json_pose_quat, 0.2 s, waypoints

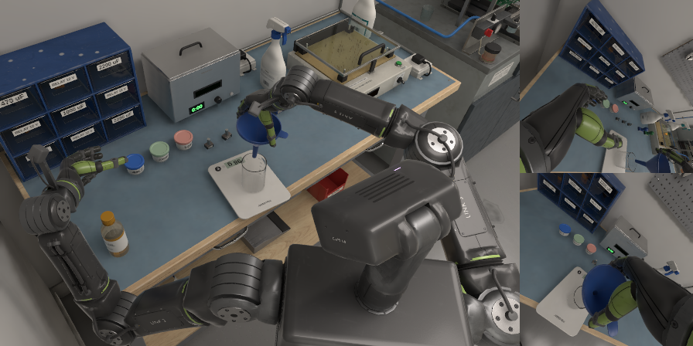R 495 237 247, 0 1 -100, 70 71 0, 96, tips 15 -13 122, 21 110 122, 4 105 126, -12 103 122, -28 102 104. L 312 544 293, 78 -57 -24, -47 -80 37, 84, tips 15 3 125, 21 -96 125, 4 -96 125, -13 -96 121, -27 -95 107. Camera -297 184 1004, 65 3 -76, 10 -99 5
{"right": {"position": [0.495, 0.237, 0.247], "rotation": [0.003, -0.378, -0.926, -0.002], "gripper": 0.096, "thumb": [0.015, -0.013, 0.122], "index": [0.021, 0.110, 0.122], "middle": [0.004, 0.105, 0.126], "ring": [-0.012, 0.103, 0.122], "little": [-0.028, 0.102, 0.104]}, "left": {"position": [0.312, 0.544, 0.293], "rotation": [0.302, 0.781, -0.095, 0.539], "gripper": 0.084, "thumb": [0.015, 0.003, 0.125], "index": [0.021, -0.096, 0.125], "middle": [0.004, -0.096, 0.125], "ring": [-0.013, -0.096, 0.121], "little": [-0.027, -0.095, 0.107]}}

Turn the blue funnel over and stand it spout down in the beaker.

{"right": {"position": [0.494, 0.238, 0.244], "rotation": [0.001, -0.378, -0.926, -0.003], "gripper": 0.090, "thumb": [0.013, -0.004, 0.124], "index": [0.021, 0.103, 0.124], "middle": [0.004, 0.100, 0.126], "ring": [-0.012, 0.099, 0.123]}, "left": {"position": [0.307, 0.546, 0.290], "rotation": [0.303, 0.781, -0.096, 0.538], "gripper": 0.088, "thumb": [0.015, 0.007, 0.125], "index": [0.021, -0.100, 0.125], "middle": [0.004, -0.100, 0.125], "ring": [-0.013, -0.101, 0.121], "little": [-0.028, -0.100, 0.105]}}
